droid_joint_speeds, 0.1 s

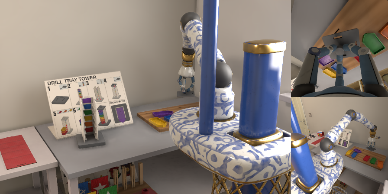R joints 11 51 -23 79 28 48 127, 597 -237 138, 14 -1 -99, -98 -17 -13, 18, tips 0 -16 145, 15 9 145, -15 9 145. Torso joints 585. Base. Camera -951 909 688, 83 -47 -29, -50 -87 -2

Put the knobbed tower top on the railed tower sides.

[-0.26, -0.43, 0.24, 0.37, -0.43, 0.00, -0.14, 0.86, 0.000, 0.000, 0.000, 0.000, 0.000, 0.000, 0.000, 0.000, 0.000, 0.002, 0.000, 0.000, 0.00]
